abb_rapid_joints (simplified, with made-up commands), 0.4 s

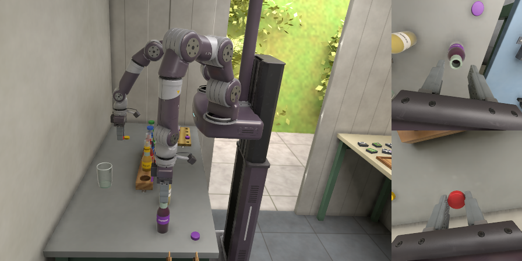R joints -3 49 39 63 -1 29 3, 503 -166 115, 0 -1 -100, 0 100 -1, 31. L joints 44 26 44 108 5 2 -48, 258 378 157, 0 -1 -100, 0 100 -1, 46. Torso joints 825. Base. Camera 245 1191 744, -9 -92 -39, -99 6 8
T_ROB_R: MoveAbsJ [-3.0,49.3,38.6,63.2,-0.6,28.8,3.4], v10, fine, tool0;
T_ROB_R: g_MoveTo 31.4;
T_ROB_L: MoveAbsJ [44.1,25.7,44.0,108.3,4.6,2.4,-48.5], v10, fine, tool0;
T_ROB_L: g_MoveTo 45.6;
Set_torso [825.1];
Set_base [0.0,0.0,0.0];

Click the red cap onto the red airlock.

T_ROB_R: MoveAbsJ [-10.2,28.5,44.7,81.2,-0.2,26.2,10.1], v300, fine, tool0;
T_ROB_R: g_MoveTo 1.1;
T_ROB_L: MoveAbsJ [44.0,25.7,44.0,108.3,4.5,2.4,-48.4], v10, fine, tool0;
Set_base [0.0,-0.1,0.0];
